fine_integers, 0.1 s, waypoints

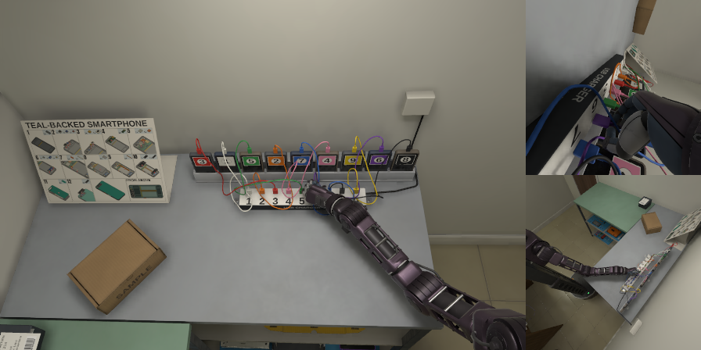R 367 -713 67, -7 -88 -46, 99 -10 5, 1, tips 14 29 91, 15 49 92, 5 37 63, -8 34 56, -18 33 50. Base. Camera 478 -51 1240, 4 -52 -85, -99 7 -8
36670,-71270,6712,16584,14496,-9560,98,1446,2921,9106,1512,4904,9216,531,3655,6251,-820,3398,5584,-1818,3321,4960,0,0,0

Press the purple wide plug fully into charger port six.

36470,-71257,6512,16584,14497,-9562,0,1537,3836,8580,1739,3886,8611,533,3650,5946,-820,3398,5384,-1718,3321,4760,-62,-8,3
